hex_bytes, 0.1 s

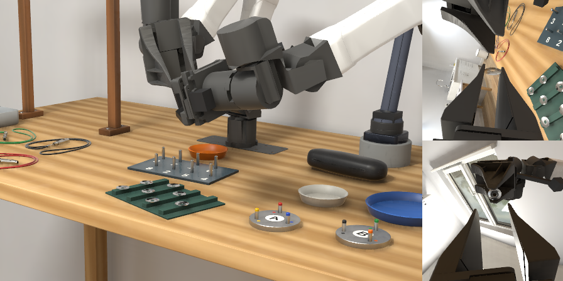R -45 168 1167, 29 0 -96, 94 -18 28, 40. L -24 166 1112, -70 17 69, 28 96 5, 21. Camera 350, 0 22 97, 100 -2 0

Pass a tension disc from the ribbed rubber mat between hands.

80F8218217DD80B809775800800800800800800C12
